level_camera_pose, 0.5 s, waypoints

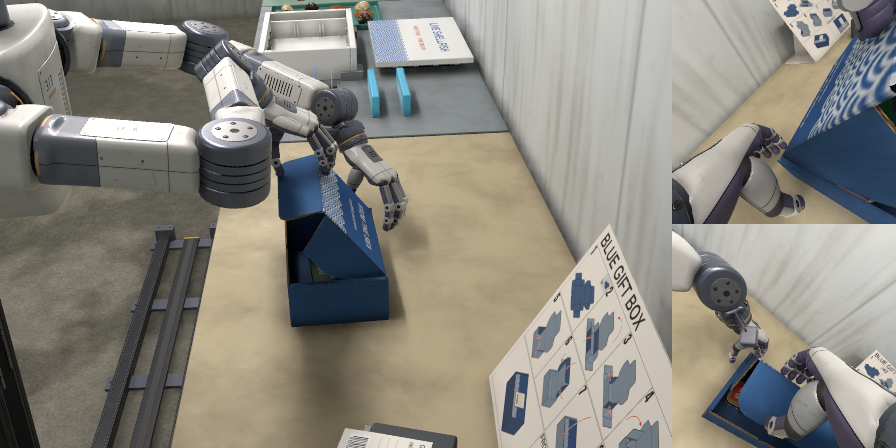R -86 634 1385, 6 100 0, 99 -6 8, 62, tips 15 8 124, 21 85 125, 4 85 125, -13 86 122, -27 88 110. L 29 785 1465, -11 98 -19, -83 1 56, 70, tips 15 -4 124, 21 -89 125, 4 -89 125, -12 -89 121, -27 -91 108. Base. Camera 843, -2 48 88, 100 4 0
R478659596506600500599494508062t500500500i500500500m500500500r500500500l500500500 L507696616489598481417501556070t500500500i500500500m500500500r500500500l500500500 B500500500

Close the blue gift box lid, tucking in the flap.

R478659596506600500599494508059t500501500i500499501m499499499l500499500 L507697616488598484419500559070
